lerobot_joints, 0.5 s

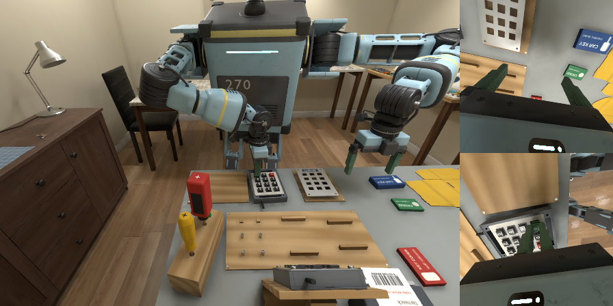R joints 102 1 -115 111 75 -69 11, 282 42 41, 0 1 -100, -98 -22 0, 13. L joints 125 79 -124 128 82 -74 59, 345 370 127, 1 -1 -100, -17 99 -1, 110. Torso joints 475. Base. Camera 901 62 510, -83 -16 -53, -17 98 -3
{"right_j1.pos": 101.9, "right_j2.pos": 1.2, "right_j3.pos": -114.8, "right_j4.pos": 110.8, "right_j5.pos": 75.0, "right_j6.pos": -68.7, "right_j7.pos": 11.1, "right_grip.pos": 12, "left_j1.pos": 124.9, "left_j2.pos": 79.1, "left_j3.pos": -124.3, "left_j4.pos": 127.8, "left_j5.pos": 81.8, "left_j6.pos": -74.0, "left_j7.pos": 58.6, "left_grip.pos": 100, "t1.pos": 474.8, "forward.pos": 0.0, "left.pos": 0.0, "turn_left.pos": 0.0}

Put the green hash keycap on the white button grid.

{"right_j1.pos": 101.7, "right_j2.pos": 1.2, "right_j3.pos": -115.0, "right_j4.pos": 110.4, "right_j5.pos": 74.9, "right_j6.pos": -68.4, "right_j7.pos": 10.2, "right_grip.pos": 9, "left_j1.pos": 124.9, "left_j2.pos": 79.1, "left_j3.pos": -124.3, "left_j4.pos": 127.8, "left_j5.pos": 81.8, "left_j6.pos": -74.0, "left_j7.pos": 58.6, "left_grip.pos": 100, "t1.pos": 474.8, "forward.pos": 0.0, "left.pos": 0.0, "turn_left.pos": 0.0}
